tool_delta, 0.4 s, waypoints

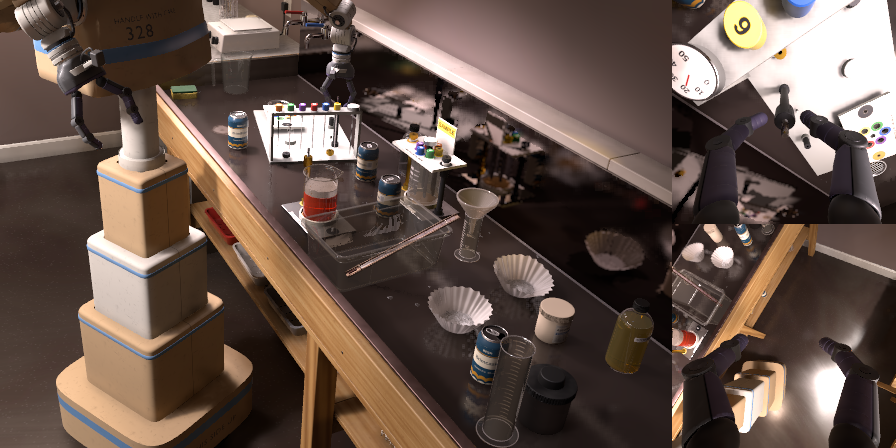R -375 573 1286, 54 82 -17, -53 18 -83, 84, tips 0 -51 146, 0 50 146. L 67 893 2330, 0 100 0, -96 0 28, 38, tips 0 27 146, 0 -27 147. Base. Camera 1059, 3 50 86, 100 -7 0

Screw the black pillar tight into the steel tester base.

R500500500500500500501t500500500i500500500 L500500500500500500482t500489500i500509500 B500500500
